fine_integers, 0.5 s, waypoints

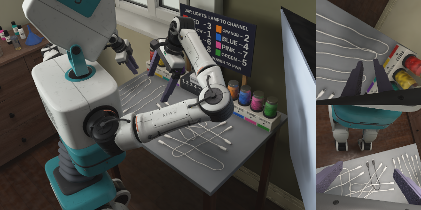R 321 -53 1115, -28 28 -92, 20 95 23, 128. L 463 426 891, 39 4 -92, 61 74 29, 26. Base. Camera -150 -904 1801, 37 69 -62, 84 -54 -9
32051,-5303,111468,-2393,-27926,-3686,12800,46331,42607,89125,9948,25887,2505,2643,0,0,0

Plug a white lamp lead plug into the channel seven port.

31688,3813,109966,-7083,-22161,-6783,12800,46337,42651,89145,9947,25886,2504,2643,-11,1,-2
